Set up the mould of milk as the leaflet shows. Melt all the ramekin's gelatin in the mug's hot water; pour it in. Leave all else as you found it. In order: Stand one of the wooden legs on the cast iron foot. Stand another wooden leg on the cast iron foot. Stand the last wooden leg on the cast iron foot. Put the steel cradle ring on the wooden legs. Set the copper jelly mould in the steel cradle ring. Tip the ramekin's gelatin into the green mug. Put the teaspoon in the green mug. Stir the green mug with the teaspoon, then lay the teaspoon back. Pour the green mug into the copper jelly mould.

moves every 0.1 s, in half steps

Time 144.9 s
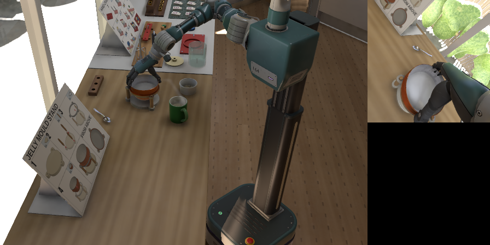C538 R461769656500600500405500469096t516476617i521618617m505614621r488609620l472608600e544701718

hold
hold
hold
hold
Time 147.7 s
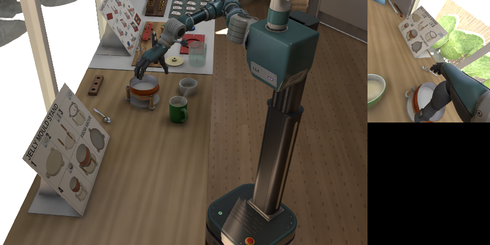C538 R474749642492599485419485443096t515476616i521612620m504614620r488615617l472609599e556700720

R553478443485464493500t500507502i500499500m500499500e506494503
R553482445486466486500t500520507i500492503m500495501
R553482448486468480500t501500500i500501500m500501500
R550486451489470474500t500502501i500500501m500500501
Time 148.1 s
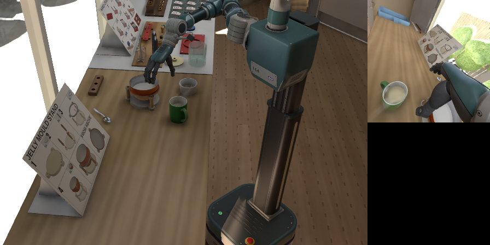C538 R485745632507597475433486427096t515485620i521611621m504613621r488615617l472609599e555698720

R550486454490472473500t500512502i500494502m500497501e465506495
R547490457493474470500t500496498i500502499m500501500l499504497
R544490459493476467500t500491497
R543496461495478469500
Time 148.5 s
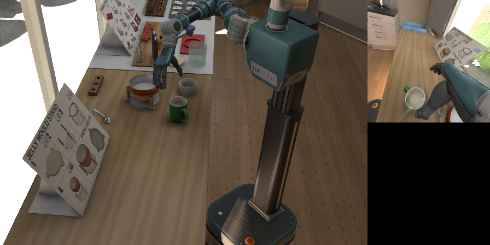C538 R495742623532591474445495416096t515482619i521613620m504613621r487615617l472611598e546698719

R539502465495480472500
R533514473497484477500
R521520482497490483500
R513516490l500501499
